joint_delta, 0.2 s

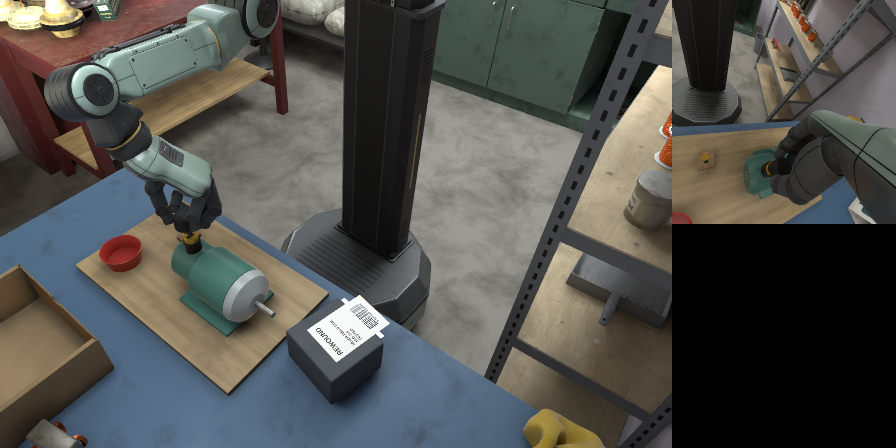R joints -11 50 46 21 -111 -123, 680 163 185, 15 -13 -98, -74 64 -20, 23, tips 20 35 148, 31 77 150, 7 78 150, -14 52 67. Torso joints 789. Base. Camera 976 764 771, -54 -47 -70, -66 75 0

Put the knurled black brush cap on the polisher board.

R524496509532541621485t503518495i498488496m500492497r500500500 B500500500
